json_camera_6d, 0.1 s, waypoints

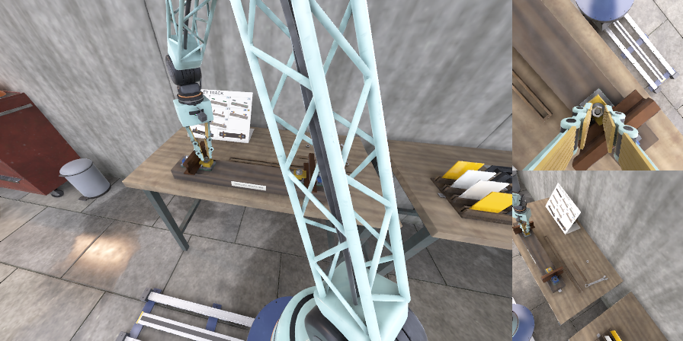R -234 -77 779, 0 75 67, -86 34 -38, 23. Base. Head -20 42. Camera 597, 0 -75 -66
{"arm": {"position": [-0.234, -0.077, 0.779], "rotation": [0.505, 0.574, -0.644, -0.863, 0.338, -0.376], "gripper": 0.023}, "base": [0.000, 0.000, 0.000], "head": [-0.344, 0.727]}

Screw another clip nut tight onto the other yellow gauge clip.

{"arm": {"position": [-0.234, -0.078, 0.779], "rotation": [0.862, 0.336, -0.378, -0.506, 0.575, -0.643], "gripper": 0.023}, "base": [0.000, 0.000, 0.000], "head": [-0.333, 0.726]}
